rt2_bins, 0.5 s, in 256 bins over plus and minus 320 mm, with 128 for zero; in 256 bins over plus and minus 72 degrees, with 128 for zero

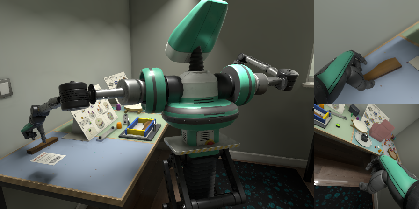R 473 -390 243, 0 1 -100, 77 64 1, 27, tips 16 18 124, 15 76 125, 6 44 74, -10 40 66, -22 39 60. L 310 755 53, 17 -9 -98, -57 -82 -2, 36, tips 15 -11 124, 15 -82 125, 6 -43 72, -10 -40 62, -21 -39 56. Base. Camera -813 402 546, 93 -23 -29, -24 -97 0

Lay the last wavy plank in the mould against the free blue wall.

0 128 128 128 128 128 128 184 128 128 128 128 128 128 128 128 128 128 128 128 128 128 128 134 124 128 136 131 128 155 128 128 128 128 128 128 128 128 128 128 128 129 128 128 129 128 128 128
